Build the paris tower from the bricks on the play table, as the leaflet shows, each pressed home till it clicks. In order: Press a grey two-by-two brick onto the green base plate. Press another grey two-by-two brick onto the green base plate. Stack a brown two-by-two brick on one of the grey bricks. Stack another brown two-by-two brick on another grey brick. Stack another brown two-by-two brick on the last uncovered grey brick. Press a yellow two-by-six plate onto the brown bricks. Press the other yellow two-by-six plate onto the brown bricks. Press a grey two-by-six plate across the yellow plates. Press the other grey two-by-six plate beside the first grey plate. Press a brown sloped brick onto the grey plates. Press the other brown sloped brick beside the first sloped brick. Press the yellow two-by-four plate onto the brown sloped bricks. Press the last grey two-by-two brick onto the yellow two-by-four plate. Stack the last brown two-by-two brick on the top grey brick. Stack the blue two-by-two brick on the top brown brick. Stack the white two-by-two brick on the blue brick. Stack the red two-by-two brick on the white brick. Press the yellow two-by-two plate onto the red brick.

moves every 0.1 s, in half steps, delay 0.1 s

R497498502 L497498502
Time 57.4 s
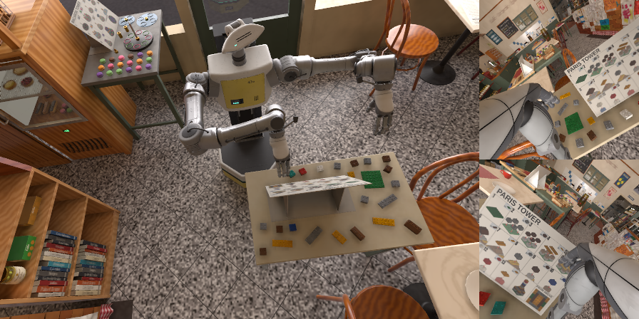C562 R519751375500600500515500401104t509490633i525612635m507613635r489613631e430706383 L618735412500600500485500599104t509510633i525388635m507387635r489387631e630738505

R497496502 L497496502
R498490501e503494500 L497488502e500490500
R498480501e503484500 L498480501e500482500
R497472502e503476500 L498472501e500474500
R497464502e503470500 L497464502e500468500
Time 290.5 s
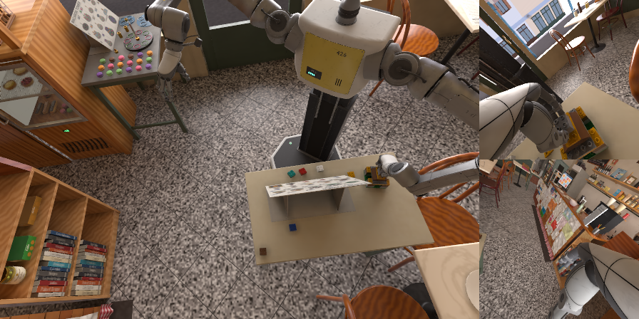C562 R419678424500600500442500418104t509490633i525612635m506613635r489613631e447627531 L640788375500600500491500400026t515471634i525429635m506429635r489453560e680669339

L503502500t503469489
Lt502469489
L501504502t502469489
Lt502469489e494502495
L501502502t502469489
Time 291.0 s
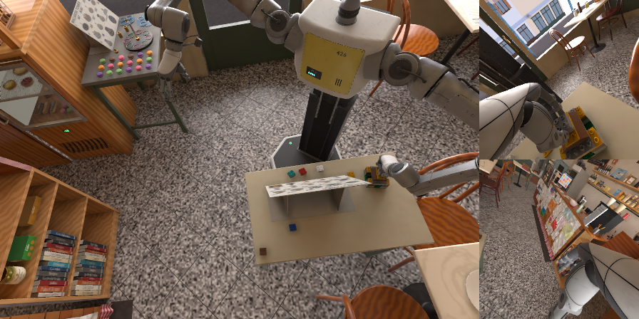C562 R419678424500600500442500418104t509490633i525612635m506613635r489613631e447627531 L640789375500600500492500400026t515471634i525429635m506429635r489453560e680669339

L501502502t502469489
L501500504t502469489
Lt502469488
L498500501t502469488
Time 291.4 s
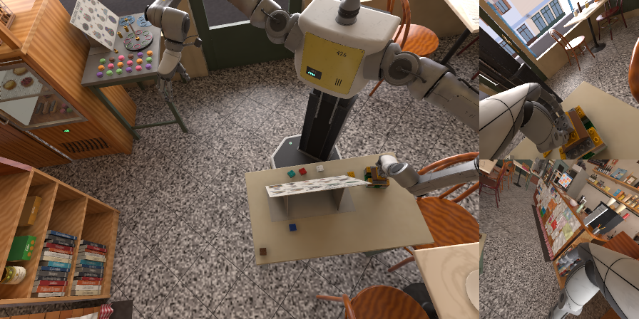C562 R419678424500600500442500418104t509490633i525612635m506613635r489613631e447627531 L640789376500600500492500400026t515471634i525429635m506429634r489453560e679669339

L499500498t502469488
L502500496t501469489
L504500499t501469489m500515494
L507500502t501469489
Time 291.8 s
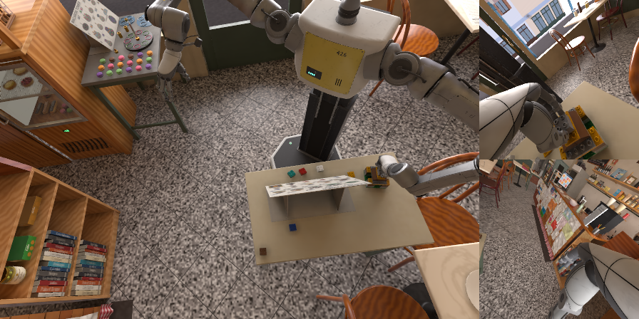C562 R419678424500600500442500418104t509490633i525612635m506613635r489613631e447627531 L640789375500600500491500400026t515471634i525429635m506429634r489453560e679669339

L505500506t501469488
L503502508t501469488
L498502507t501469488
L495500504t501469488
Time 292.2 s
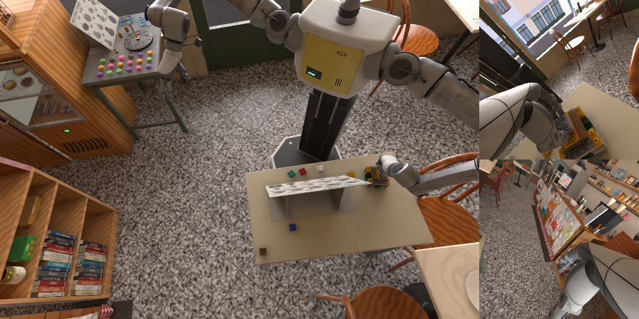C562 R419678424500600500442500418104t509490633i525612635m506613635r489613631e447627531 L640789376500600500492500400026t515471634i525430635m507429634r489453560e680669339

L494500499t501469488
L498500497t501469489
L499500496t501469489
L504500495t501469489
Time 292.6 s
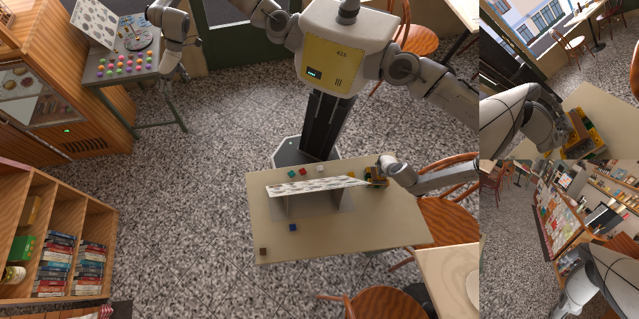C562 R419678424500600500442500418104t509490633i525612635m506613635r489613631e447627531 L639789375500600500492500400026t515471634i525429635m507429634r489453560e679670339

L505500496t500469489
L507500500t500469489
L508500504t500469489
L508500507t500469489
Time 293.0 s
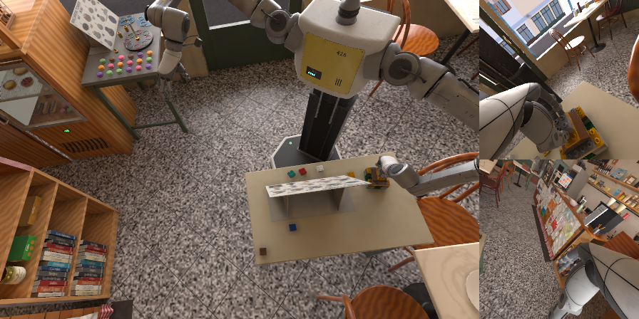C562 R419678424500600500442500418104t509490633i525612635m506613635r489613631e447627531 L640789375500600500492500400026t515471634i525429635m507429634r489453560e680669339

L503500508t500469488
L499500508t500469488
L496500505t500469489
L497500502t500469489
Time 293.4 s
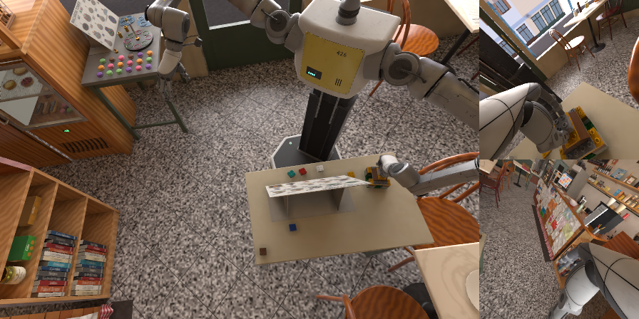C562 R419678424500600500442500418104t509490633i525612635m506613635r489613631e447627531 L641789376500600500492500400026t515471634i525429635m507429634r489453560e680669339

L497500500t500469489
L499500498t500469489
L500502497t500469489
L502508499t500469489
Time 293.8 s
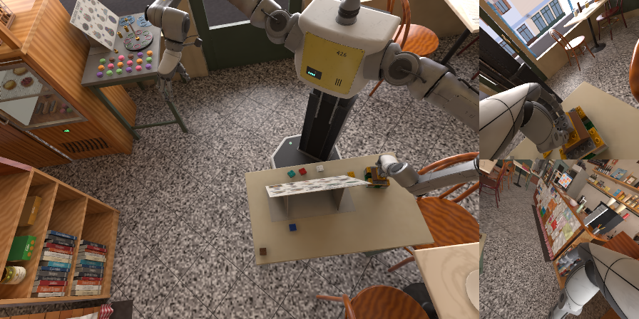C562 R419678424500600500442500418104t509490633i525612635m506613635r489613631e447627531 L640789376500600500492500400026t515471634i525429635m507429634r489453560e679670339

L503512500t500469489
L503516500t499469489
L502514499t499469489
Lt503468488
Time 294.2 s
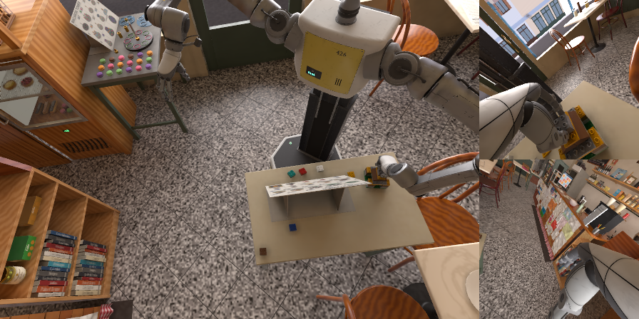C562 R419678424500600500442500418104t509490633i525612635m506613635r489613631e447627531 L640791376500600500492500400025t515471633i525430635m507430634r489453560e679671339

Lt503468488
Lt503468488
Lt503468488
L502508499t501483496i499508498m499507498
L502500499t500501500i500501500m500501500
L503498500i500499500m500499500
hold
Lt500499500i500499500m500499500
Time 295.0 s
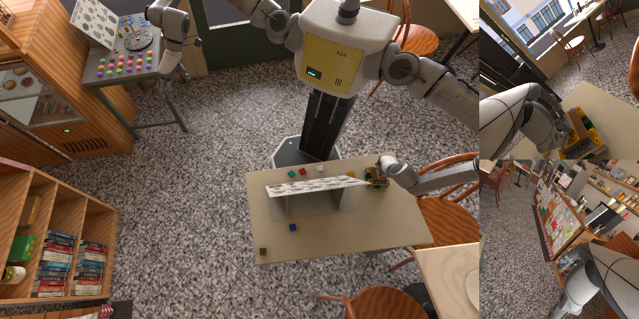C562 R419678424500600500442500418104t509490633i525612635m506613635r489613631e447627531 L640790375500600500491500400029t515474634i525428635m507428634r489453560e679670339

L501498502t500500499i500499500m500499500
Lt500503500i500496500m500496500
hold
Li500498500m500498500
Lr500502504
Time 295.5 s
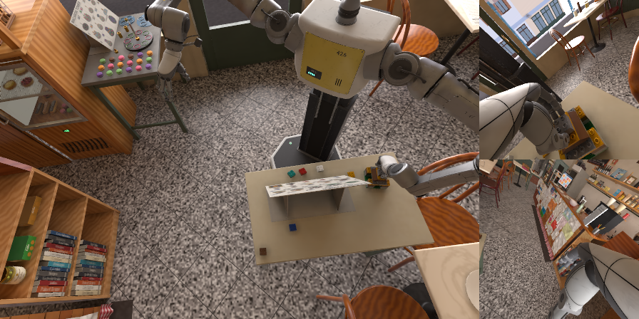C562 R419678424500600500442500418104t509490633i525612635m506613635r489613631e447627531 L640790375500600500491500400036t514476634i525424635m507424634r489453560e679670339

L501492502i500499500m500500501r500501505
L501476502t500499500m500499500r500501506
L501458502m500499500r500501506
L498442501m500499500r500501505
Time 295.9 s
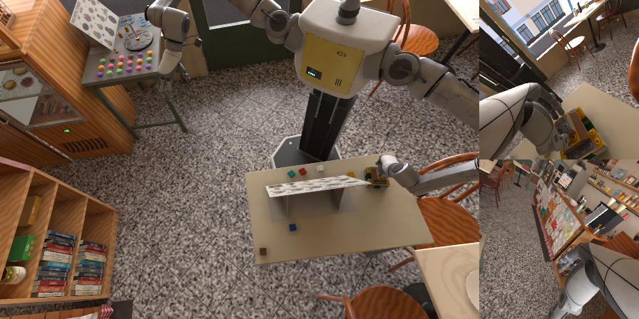C562 R419678424500600500442500418104t509490633i525612635m506613635r489613631e447627531 L640787375500600500491500400036t514476634i525424635m507424635r489454566e681666340

L498444501r500502504
L501458502r500501503
L501474502
hold
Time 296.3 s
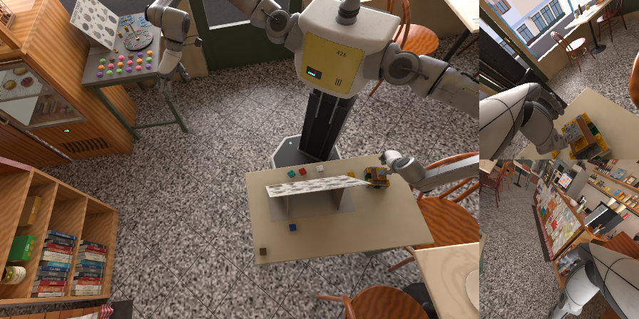C562 R419678424500600500442500418104t509490633i525612635m506613635r489613631e447627531 L640776375500600500491500400036t514476634i525423635m507423635r489456571e684659343

L501498502
hold
hold
B501498500
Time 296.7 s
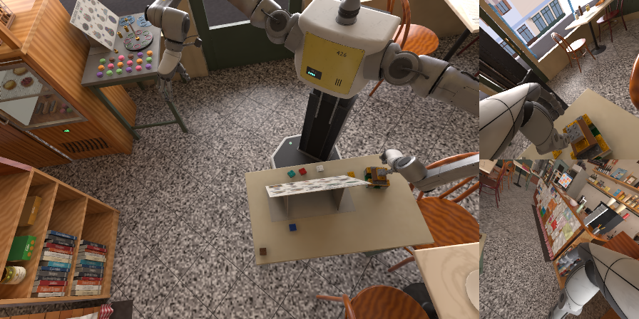C562 R419678424500600500442500418104t509490633i525612635m506613635r489613631e447627531 L640776375500600500491500400036t514476634i525423635m507423635r489456571e684658343

B505491500
B510480500
B514470500
B519461500
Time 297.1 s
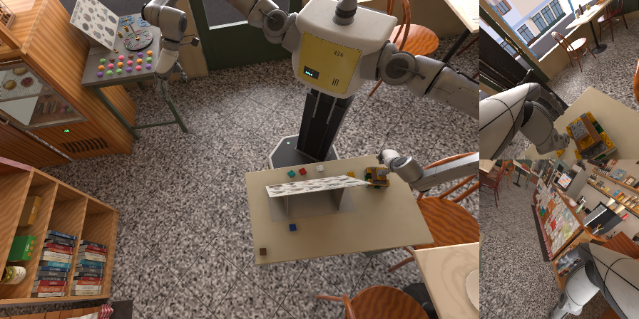C562 R412677425500600500442500418104t509490633i525612635m506613635r489613631e438627532 L633776376499600500492500400036t514476634i525423635m507423635r489456571e675659344

B523453500
B526447501
B528444501
B529441500
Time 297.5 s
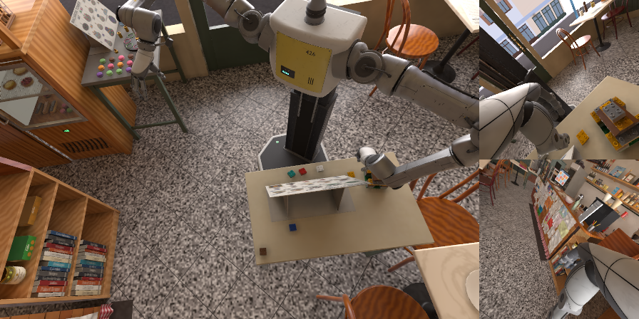C562 R386678429500600500443500418104t509490633i525612635m506613635r489613631e413627536 L607776381500600500492500400036t514476634i525423635m507423635r489456571e651658348

B529441500
B528443501
B526446500
B524451500
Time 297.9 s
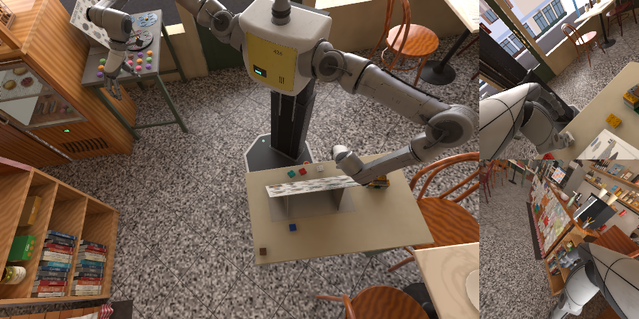C562 R359678433500600500443500418104t509490633i525612635m506613635r489613631e386627540 L580776385500600500492500400036t514476634i525423635m507423635r489456571e624658353

B520459500
B516468500
B511478500
B506488500
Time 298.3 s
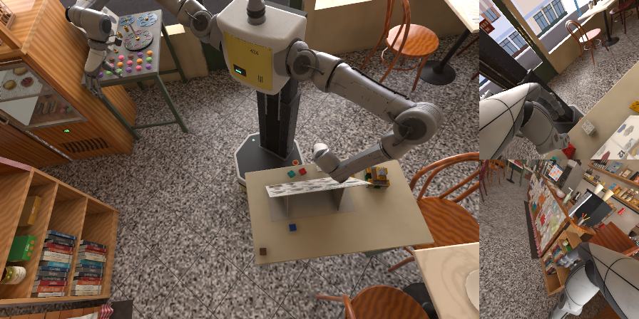C562 R342678436501600500443500418104t509490633i525612635m506613635r489613631e371627543 L564775388500600500492500400036t514476634i525423635m507423635r489456571e608658355

hold
hold
hold
hold
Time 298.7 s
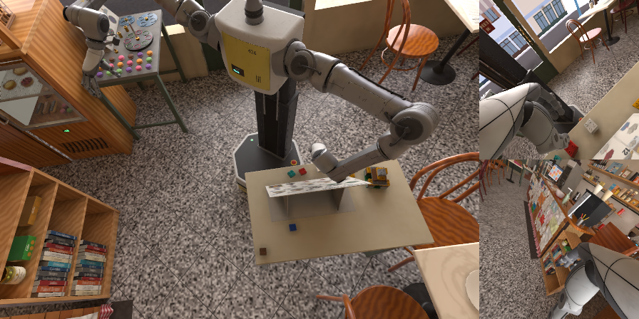C562 R343677436500600500443500418104t509490633i525612635m506613635r489613631e369627543 L564776388500600500492500400036t514476634i525423635m507423635r489456571e607658355

hold
hold
hold
hold
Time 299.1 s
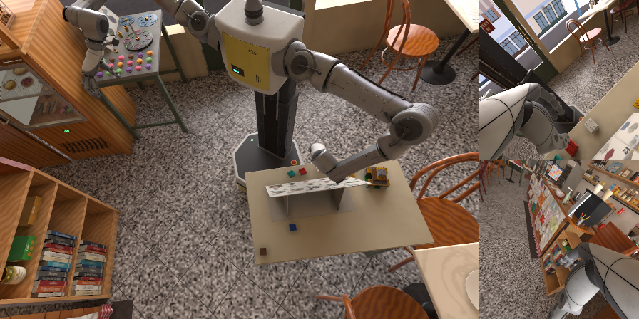C562 R342678436500600500443500418104t509490633i525612635m506613635r489613631e369627543 L563776388500600500492500400036t514476634i525423635m507423635r489456571e607658355

hold
hold
L501480502
L500460500
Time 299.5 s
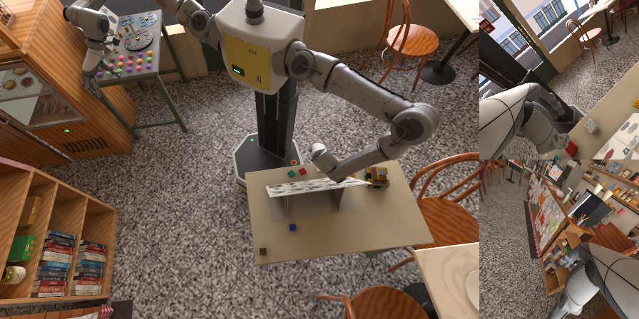C562 R342678436500600500443500418104t509490633i525612635m506613635r489613631e369627543 L563774388500600500492500400036t514476634i525423635m507423635r489456571e608657356

L500438503500494500500
L500422503500488500500
L499406498500482500500
L495398494500476500500
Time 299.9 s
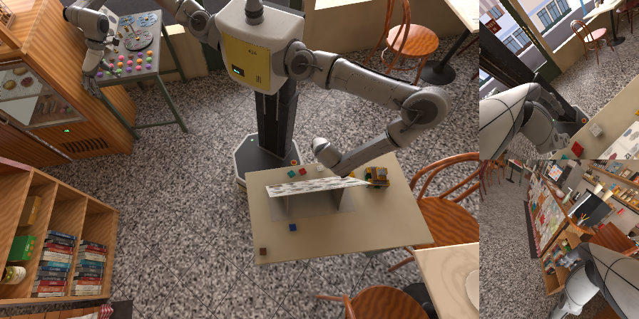C562 R342678436500600500443500418104t509490633i525612635m506613635r489613631e369627543 L563758387500600500500500400036t514476634i525423635m507423635r489456571e613643364

L485402476500472500500
L469412456500472500500
L453438435501472502500
L444464419501474502500
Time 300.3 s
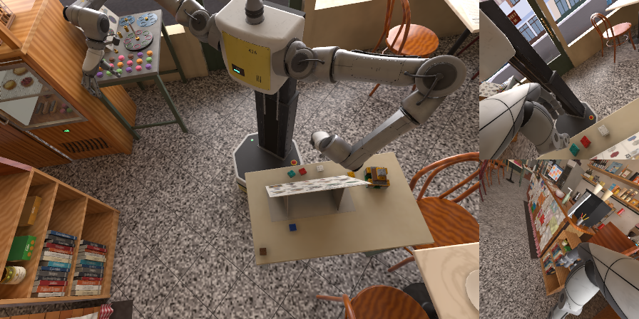C562 R342678436500600500443500418104t509490633i525612635m506613635r489613631e369627543 L557739379500600500520500402036t514476634i525423635m507423635r489456571e616633373

L440484410500474500500
L439496408500472500500
L440500410498472501500
L437500410498472501500
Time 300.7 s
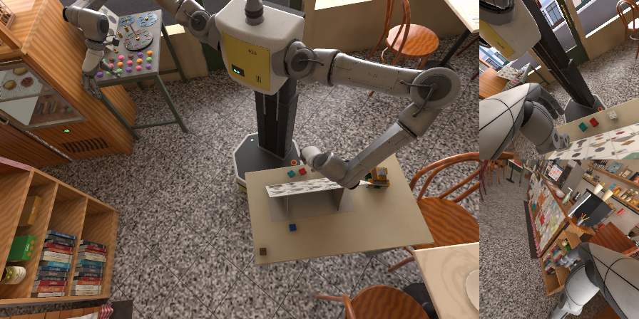C562 R342678436500600500443500418104t509490633i525612635m506613635r489613631e369627543 L543737359500600501539501408036t514476634i525423635m507423635r489456571e612639364

L435498411498472501500e466528451
L435500411498472501500
L436500408497472500500
L437500410497472500500
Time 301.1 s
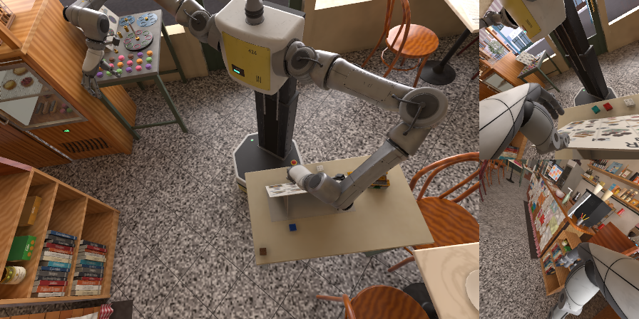C562 R342678436500600500443500418104t509490633i525612635m506613635r489613631e369627543 L529737340501600501557501418036t514476634i525423635m507423635r489456571e604646354

L436498408497472502500
L435498411497472502500
L435500411497472500500
L437500410497472500500
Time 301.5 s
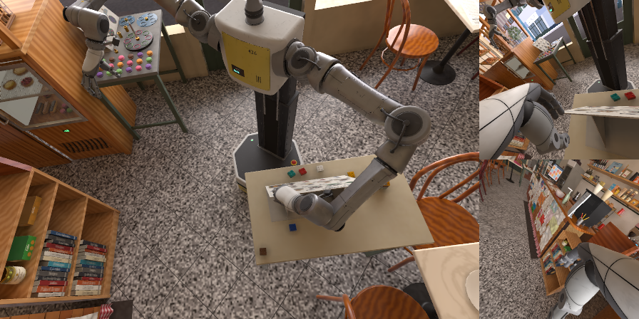C562 R342678436500600500443500418104t509490633i525612635m506613635r489613631e370627543 L515737320500600501573500431036t514476634i525423635m507423635r489456571e594652345

L436498408498472501500e440522460
L435502411498472501500
L437512412497472500500
L439524416497472500500
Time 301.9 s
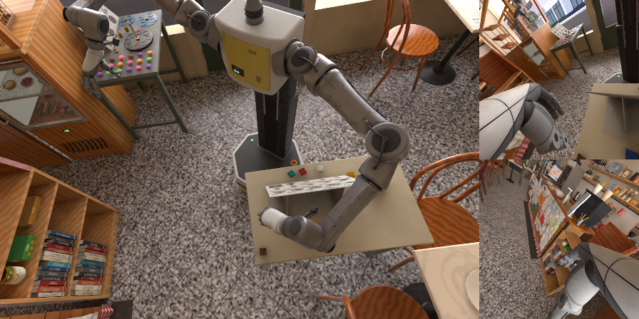C562 R342678436500600500443500418104t509490633i525612635m506613635r489613631e370627543 L502739301500600502585501448036t514476634i525423635m507423635r489456571e580658337

L449550428496472501500
L462578446496472501500
L479598468497472500500
L490606487497472500500
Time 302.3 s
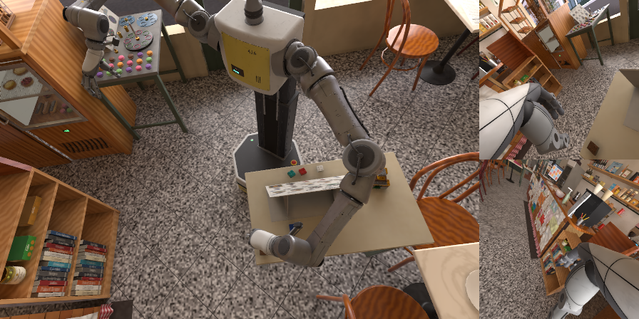C562 R342678436500600500443500418104t509490633i525612635m506613635r489613631e370627543 L493754289500600502594500466036t514476634i525423635m507423635r489456571e570670333

L498610497496472501500
L501612502496472501500
L502612503497472500500
L501610502497474500500
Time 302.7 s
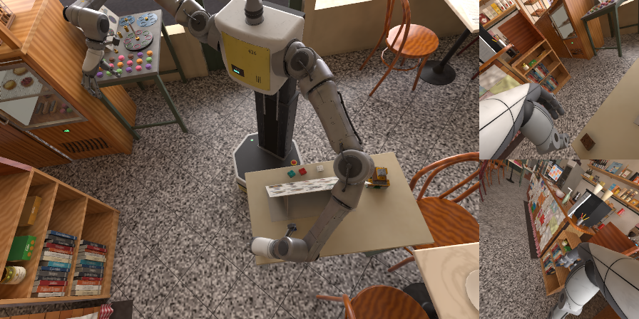C562 R342678436500600500443500418104t509490633i525612635m506613635r489613631e370627543 L492777288500600501599500486036t514476634i525423635m507423635r489456571e567684335

L501600502497476500500
L502586503497480500500
L502566503498486501500
L501550504
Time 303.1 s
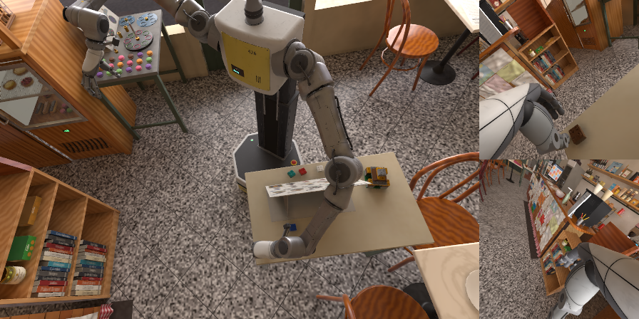C562 R342678436500600500443500418104t509490633i525612635m506613635r489613631e370627543 L493796288500600501600500500036t514476634i525423635m507423635r489456571e564698338

L500532503497496500500
L501520502497498500500
hold
hold
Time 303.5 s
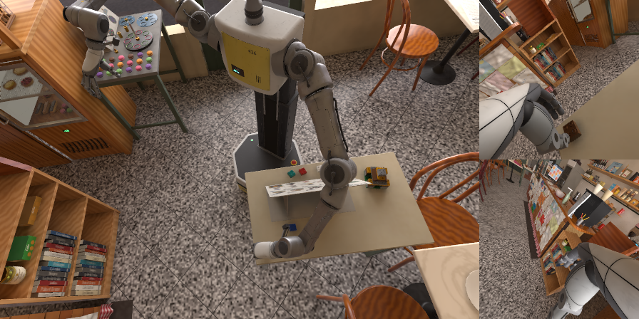C562 R342678436500600500443500418104t509490633i525612635m506613635r489613631e370627543 L493801288500600500600500502036t514476634i525423635m507423635r489456571e562702339

hold
L500512503
L500524503
L501530502
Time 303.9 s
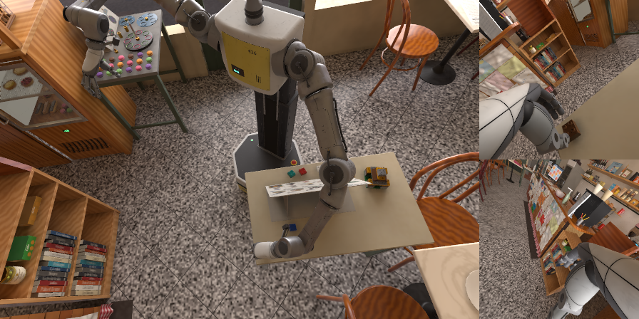C562 R342678436500600500443500418104t509490633i525612635m506613635r489613631e370627543 L492804288500600500600500502036t514476634i525423635m507423635r489456571e561704340

L503528500
L500526503
L501522502m500501500
L502516503t501496500i500504500m500504500
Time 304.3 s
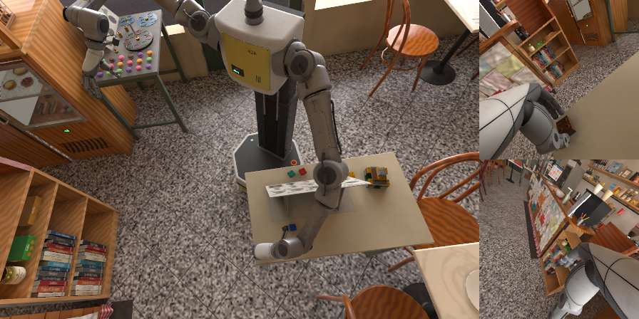C562 R342678436500600500443500418104t509490633i525612635m506613635r489613631e370627543 L492810288500600500600500502036t514476634i525423635m507423635r489456571e557710342

L501510502
L501506502m500504500
L501502502t500501500i500504500m500504500
Lt500501500i500499500m499500500
